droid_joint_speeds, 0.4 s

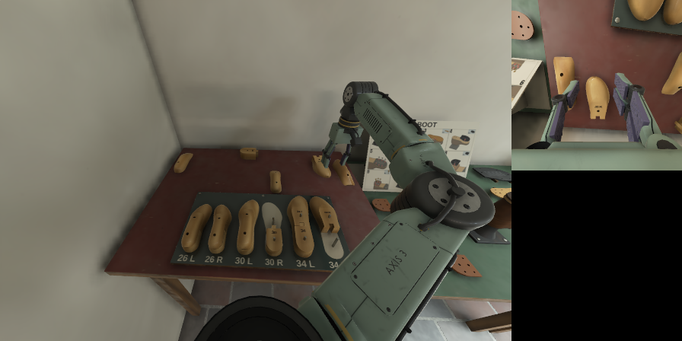R joints 60 103 -84 65 100 -101 1, 783 -277 941, -1 1 -100, -10 100 1, 58. Torso joints 613. Base. Camera 240 3 1351, 76 3 -65, 4 -100 0

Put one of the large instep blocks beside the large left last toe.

[-0.58, -0.09, -0.12, -1.36, -0.25, 0.00, -0.85, 0.51, 0.000, 0.000, 0.000, 0.000]
